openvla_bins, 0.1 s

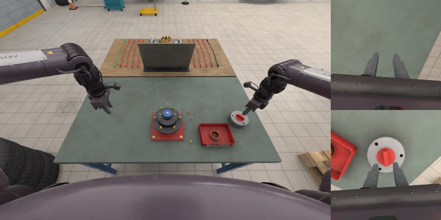R 471 8 685, 0 57 82, 76 -53 37, 30. L -287 -7 606, 0 57 82, 9 82 -57, 30. Base. Head 0 55. Camera 687, 0 -57 -82

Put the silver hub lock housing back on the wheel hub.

128 133 136 128 128 128 69 128 128 128 128 128 128 70 128 128 128 128 128
